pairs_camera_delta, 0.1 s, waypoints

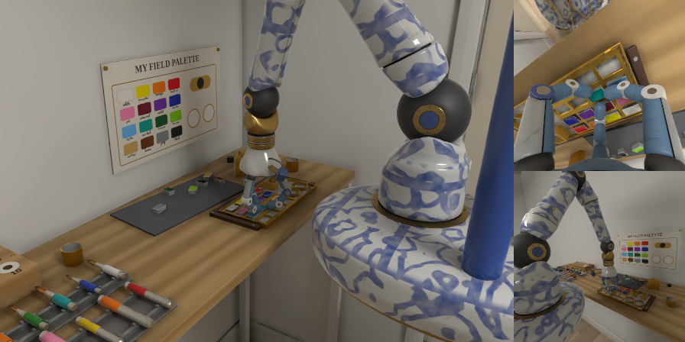R 8 85 1024, 0 93 37, -100 -2 4, 21, tips 0 -20 133, 14 8 132, -16 10 133. Base. Camera 474, 1 -93 -37

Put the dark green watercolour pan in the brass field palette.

position x=+0 y=-7 z=-3 rotation rx=+0.4 ry=-0.3 rz=+0.5 grip=+5 thumb thumb_x=+0 thumb_y=-1 thumb_z=+0 index index_x=+4 index_y=+2 index_z=+1 middle middle_x=-2 middle_y=+0 middle_z=+0 | base forward=+0 left=+0 turn_left=+0.0
